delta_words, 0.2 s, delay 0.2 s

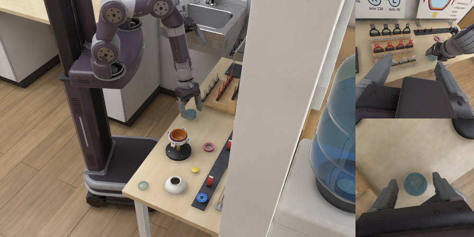R 52 1015 1143, 17 95 -25, -82 -1 -58, 74. L 67 819 1370, 46 54 -71, -79 -11 -60, 94. Base. Camera 1062, 0 68 73, 100 1 0

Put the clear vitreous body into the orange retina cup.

R right 1 down 1 tipaway 0 close 25 L right 0 B500500500
